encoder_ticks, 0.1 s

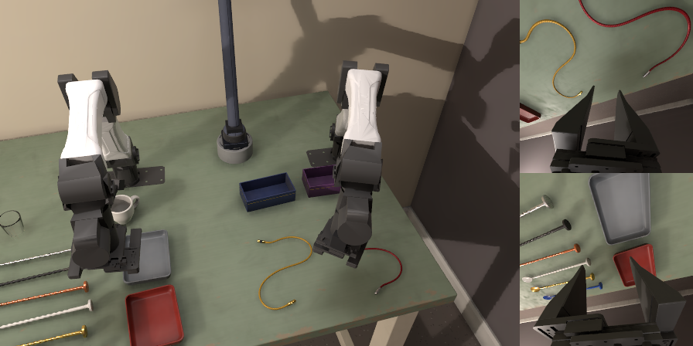R joints 1 25 75 80 92 3, 400 -294 117, 1 -3 -100, 4 100 -3, 75. L joints 18 32 69 70 86 -17, 450 175 93, 13 -12 -98, 58 82 -2, 39. Camera 1028 -99 924, -71 12 -70, 16 99 0
2063,2327,2905,2954,3089,2086,75,2251,2409,2836,2839,3022,1854,39

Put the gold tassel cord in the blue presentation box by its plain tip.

2063,2327,2905,2954,3089,2086,75,2284,2440,2801,2831,3013,1806,32
